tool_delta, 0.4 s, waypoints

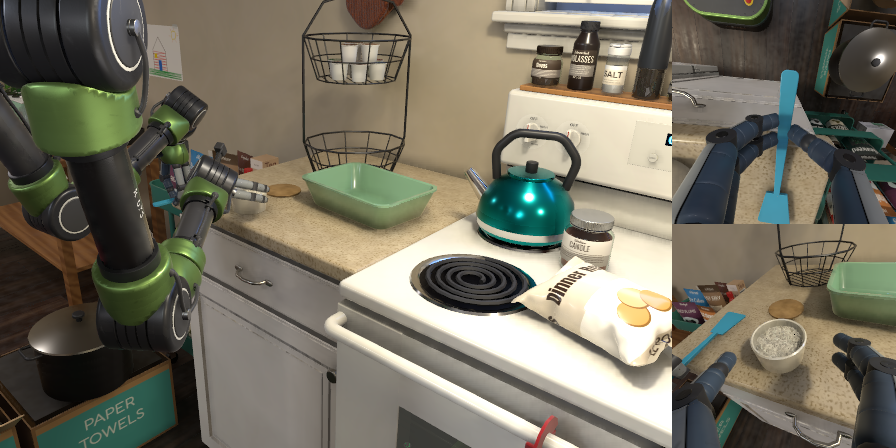R -210 427 1211, 34 42 84, 93 0 -38, 106, tips 0 -62 146, 12 61 147, -12 61 147. L -375 477 1297, 0 100 0, -74 0 67, 7, tips 0 12 144, 12 -12 146, -12 -12 147. Camera 1406, 1 39 92, 100 -1 0

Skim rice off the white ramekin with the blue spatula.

R485490541499499500499t500500500i500500500m500500500 L482487451500500510493t500475486i500520490m500523489
